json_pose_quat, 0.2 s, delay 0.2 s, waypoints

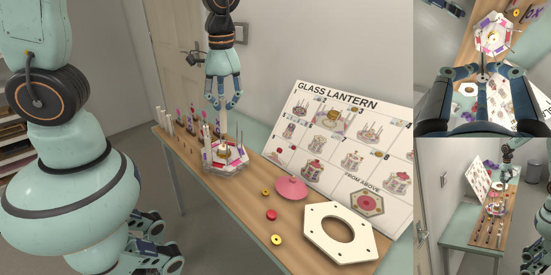R 339 -144 271, 0 1 -100, 100 -4 0, 17, tips 0 -16 146, 15 9 146, -14 8 146. Base. Camera 28 -536 513, 44 69 -58, 81 -58 -7
{"arm": {"position": [0.339, -0.144, 0.271], "rotation": [0.003, -0.722, -0.692, -0.004], "gripper": 0.017, "thumb": [0.000, -0.016, 0.146], "index": [0.015, 0.009, 0.146], "middle": [-0.014, 0.008, 0.146]}, "base": [0.000, 0.000, 0.000]}

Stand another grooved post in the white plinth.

{"arm": {"position": [0.341, -0.157, 0.267], "rotation": [0.000, -0.711, -0.704, 0.001], "gripper": 0.003, "thumb": [0.000, -0.008, 0.143], "index": [0.005, 0.003, 0.141], "middle": [-0.003, 0.002, 0.140]}, "base": [0.000, 0.000, 0.001]}
